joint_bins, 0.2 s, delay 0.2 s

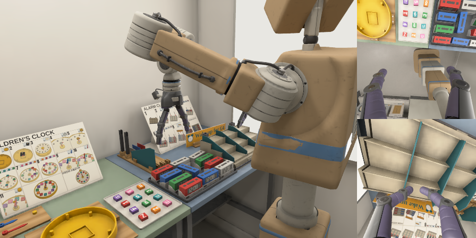R joints 92 65 -114 75 -49 6 5, 464 -526 159, 34 6 -94, -13 99 1, 13, tips 0 -15 146, 0 15 147. L joints 118 23 -101 105 -83 25 -99, 368 180 339, 0 0 -100, 0 -100 0, 126, tips 0 75 146, 0 -74 147. Torso joints 668. Base. Camera -169 811 636, 60 -74 -29, -78 -62 -3

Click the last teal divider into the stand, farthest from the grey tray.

128 126 127 126 128 134 117 27 128 128 128 128 128 128 128 128 128 128 128 128 128 255 128 128 128 128 128 128 128 128 128 128
